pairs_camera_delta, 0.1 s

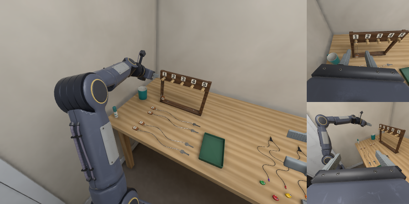R 320 104 294, -70 -21 68, 71 -31 63, 110. L -2 -168 780, 53 -4 85, 78 43 -46, 44. Camera 1467, 0 -78 -62

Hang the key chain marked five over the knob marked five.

R: rotation rx=+0.0 ry=+0.0 rz=+0.0 | L: position x=+30 y=-15 z=+29 rotation rx=-2.6 ry=-2.8 rz=-2.9
